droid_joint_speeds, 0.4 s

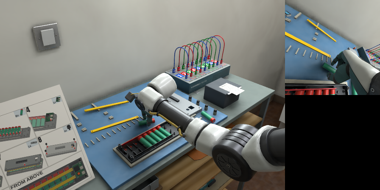R joints 35 14 60 -4 -62 27, 612 -401 34, 0 0 -100, 87 -50 0, 15, tips 15 26 124, 15 68 125, 6 44 74, -10 40 66, -21 39 59. Torso joints 430. Base. Camera 124 170 595, 57 -64 -51, -75 -66 -1

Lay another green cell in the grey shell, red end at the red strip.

[0.01, 0.00, -0.03, 0.00, 0.02, 0.00, 0.93, 0.000, 0.009, 0.000, 0.000, -0.014, 0.000, 0.000, 0.000, 0.000, 0.000, 0.000, 0.000, 0.000, 0.000, 0.000, 0.000, 0.000, 0.000, 0.000]
